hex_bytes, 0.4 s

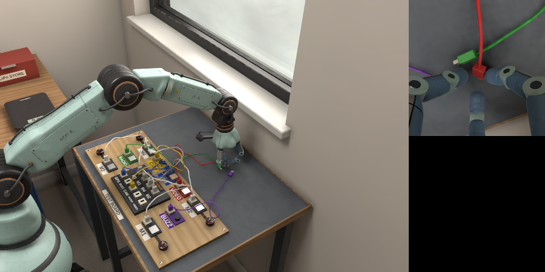R 86 907 1028, 10 99 -1, 53 -5 85, 24, tips 0 -20 146, 17 10 146, -17 10 146. Base. Camera 934, 0 61 79, 100 0 0

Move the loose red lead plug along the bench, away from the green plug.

85F7C58527F87DE812D4F800800800800800800800800800800800800
